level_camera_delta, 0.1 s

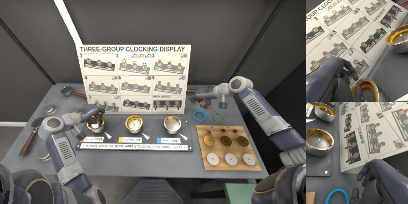R 247 582 412, 0 100 0, -85 0 53, 9, tips 17 30 106, 18 64 108, 6 43 74, -10 40 66, -21 39 59. L -281 601 351, 12 95 28, -49 30 -82, 6, tips 18 -31 106, 20 -59 108, 7 -45 63, -10 -43 56, -22 -42 51. Base. Head 0 53. Camera 660, 0 80 60, 100 0 0

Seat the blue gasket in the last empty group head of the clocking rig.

R500500500500500500499t500500500i500500500m500500500r500500500l500500500 L499502498494500500503t501503501i500501500m500500500r500501500l500500500 B500500500
